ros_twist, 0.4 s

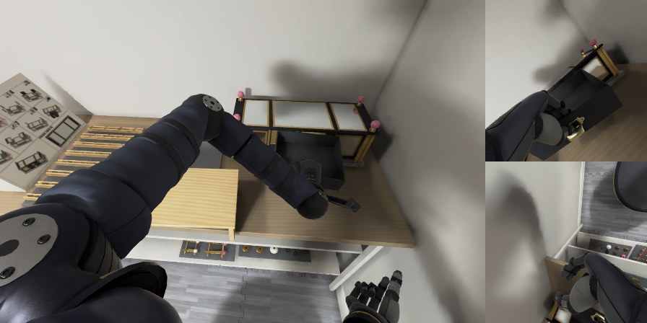R 400 -139 175, 99 -16 3, 0 -14 -99, 30, tips 15 24 124, 24 69 125, 6 69 125, -10 40 66, -21 39 59. L 617 121 116, 43 19 -88, -83 -30 -47, 0, tips 14 -37 124, 25 -53 125, 6 -51 125, -10 -43 56, -22 -42 51. Base. Head 34 46. Camera 119 45 671, 58 38 -72, 55 -83 0

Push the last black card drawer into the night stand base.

right_twist: {linear: {x: 0.000, y: 0.000, z: 0.000}, angular: {x: 0.00, y: 0.00, z: 0.00}}
right_gripper: {position: 0.030}
right_thumb: {thumb_x: 0.000, thumb_y: 0.000, thumb_z: 0.000}
right_index: {index_x: 0.000, index_y: 0.000, index_z: 0.000}
right_middle: {middle_x: 0.000, middle_y: 0.000, middle_z: 0.000}
right_ring: {ring_x: 0.000, ring_y: 0.000, ring_z: 0.000}
right_little: {little_x: 0.000, little_y: 0.000, little_z: 0.000}
left_twist: {linear: {x: 0.009, y: 0.006, z: 0.049}, angular: {x: -0.12, y: 0.18, z: -0.01}}
left_gripper: {position: 0.000}
left_thumb: {thumb_x: 0.000, thumb_y: 0.000, thumb_z: 0.000}
left_index: {index_x: 0.000, index_y: 0.000, index_z: 0.000}
left_middle: {middle_x: -0.002, middle_y: 0.003, middle_z: -0.004}
left_ring: {ring_x: 0.000, ring_y: 0.000, ring_z: 0.000}
left_little: {little_x: 0.000, little_y: 0.000, little_z: 0.000}
cmd_vel: {linear: {x: 0.000, y: 0.000}, angular: {z: 0.000}}
head: {pan: 0.00, tilt: 0.00}
